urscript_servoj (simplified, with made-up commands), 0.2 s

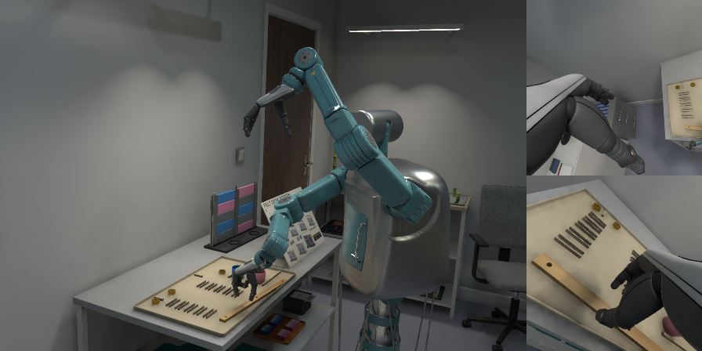R joints 69 -4 -90 68 32 -99 116, 509 10 52, 1 0 -100, 75 -67 0, 25, tips 15 19 124, 15 75 125, 6 43 75. L joints 131 26 -63 70 79 -115 42, 478 183 625, 0 0 -100, -100 0 0, 96, tips 15 12 123, 21 -106 124, 4 -106 125. Torso joints 348. Base. Camera 704 1490 750, -16 -97 -18, -99 16 4
right: servoj([1.2114, -0.0775, -1.5789, 1.1905, 0.5546, -1.7239, 2.0260])
right: rq_move(188)
right: set_thumb([0.015, 0.019, 0.124])
right: set_index([0.015, 0.075, 0.125])
right: set_middle([0.006, 0.043, 0.075])
left: servoj([2.2932, 0.4472, -1.0917, 1.2248, 1.3849, -2.0079, 0.7330])
left: rq_move(0)
left: set_thumb([0.015, 0.012, 0.123])
left: set_index([0.021, -0.106, 0.124])
left: set_middle([0.004, -0.106, 0.125])
set_torso([0.348])
set_base([0.000, 0.000, 0.0000])

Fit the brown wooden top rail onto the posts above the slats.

right: servoj([1.2114, -0.0837, -1.5791, 1.1786, 0.5550, -1.7198, 2.0221])
left: servoj([2.2907, 0.4503, -1.0926, 1.2222, 1.3833, -2.0052, 0.7277])
set_base([-0.026, -0.035, -0.0005])
